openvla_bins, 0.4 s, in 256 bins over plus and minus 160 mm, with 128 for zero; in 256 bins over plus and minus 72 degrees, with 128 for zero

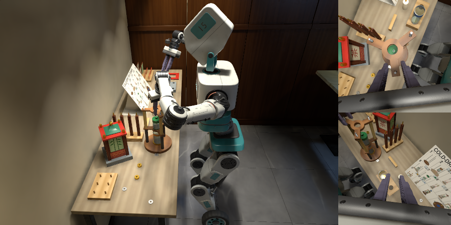R -32 -285 1659, -35 91 22, -66 -41 63, 28. L -57 -3 1379, -9 68 73, 89 -27 36, 40. Base. Camera 1060, -3 -83 -56

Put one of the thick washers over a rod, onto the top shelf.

128 128 128 128 128 128 56 130 110 103 128 128 128 79 128 128 128
